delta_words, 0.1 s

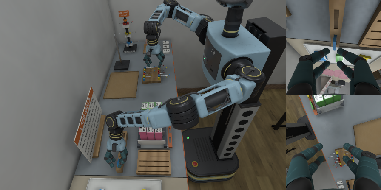R 2 584 857, 0 100 0, -95 0 32, 49, tips 19 -33 131, 19 32 131, -19 32 131, -19 -33 131. L -216 763 343, -14 88 -46, 99 12 -6, 17, tips 19 17 131, 19 -17 131, -19 -17 131, -19 17 131. Base. Camera 1656, -8 70 71, 99 12 0

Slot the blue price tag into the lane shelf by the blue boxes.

R right 0 tipaway 0 open 1t500500500i500500500m500500500r500499500 L down 13 away 1 open 1t500500500i500500500m500500500r500500500 B500500500
